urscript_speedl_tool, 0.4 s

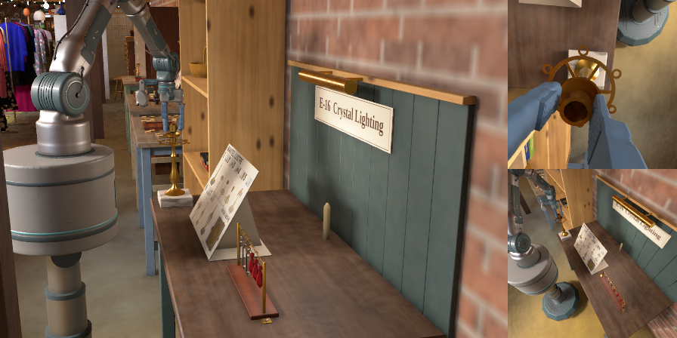R -324 385 2193, -1 100 0, -100 -1 -2, 39. Base. Camera 681, 0 24 97, 100 0 0

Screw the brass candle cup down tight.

speedl(in_tool([0.032, -0.015, 0.000, 0.00, 0.00, -2.06]), a=5)
rq_move(146)
set_base([0.000, 0.000, 0.000])
